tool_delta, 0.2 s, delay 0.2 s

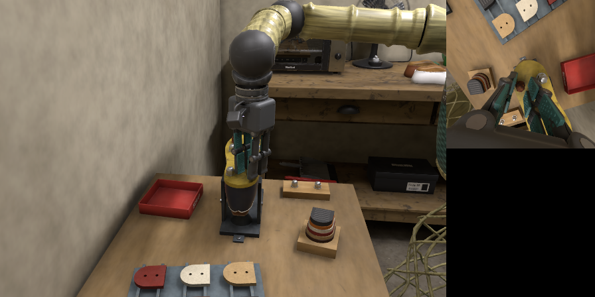R 52 362 709, 0 100 0, -69 0 73, 24. Camera 535, -1 41 91, 100 2 0

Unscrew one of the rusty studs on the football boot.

R500499501500500572500
